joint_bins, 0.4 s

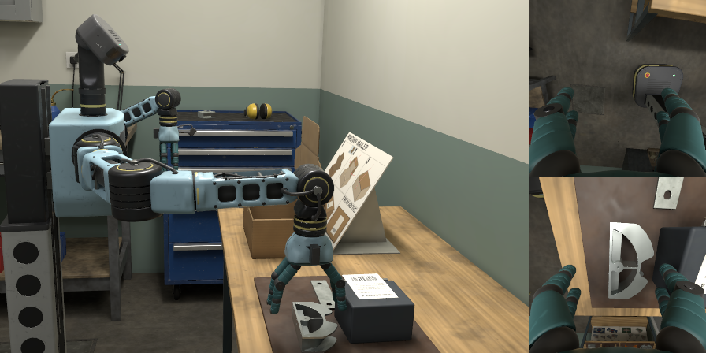R joints 91 79 -89 75 89 -93 0, 450 -555 79, 0 -1 -100, 100 -8 0, 110, tips 18 -63 131, 19 63 131, -19 63 131, -19 -63 131. L joints -52 66 77 139 97 -115 118, 262 395 137, 0 0 -100, 0 -100 0, 112, tips 19 66 131, 19 -66 131, -19 -66 131, -19 66 131. Torso joints 595. Base. Camera 145 -1464 538, 23 95 -23, 97 -23 3

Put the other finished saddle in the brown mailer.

118 127 124 126 130 141 127 251 128 128 128 128 128 128 128 128 128 128 128 128 128 128 128 128 128 128 128 255 128 128 128 128 128 128 128 128 128 128 128 128 129 128 128 128
